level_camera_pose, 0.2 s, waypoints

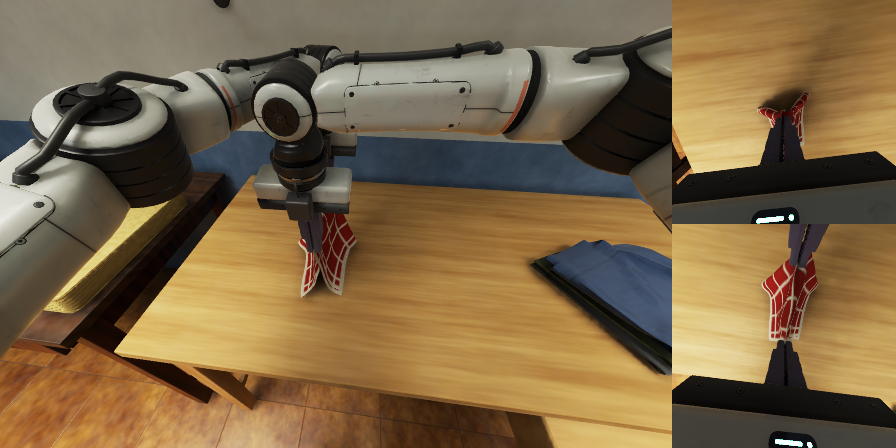R -41 316 292, 2 99 16, 99 -1 -11, 2. L -23 316 445, 0 100 -1, 99 0 -10, 3. Base. Head 0 42. Camera 1287, 0 67 74, 100 0 0
R490579323502599516599499489002 L494579361500600499599500490003 B500500500 E500500

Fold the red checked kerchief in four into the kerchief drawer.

R494570322502599516600497508000 L491569360503600500600497508001 B500500501 E501500
